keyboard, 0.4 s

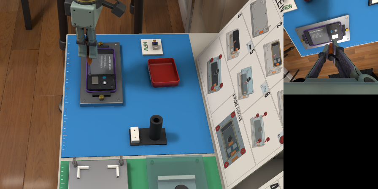R -90 743 852, 0 100 -1, -16 -1 -99, 9. Camera 851, 3 72 69, 100 -5 0

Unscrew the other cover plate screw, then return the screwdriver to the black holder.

> f3 s1 x9
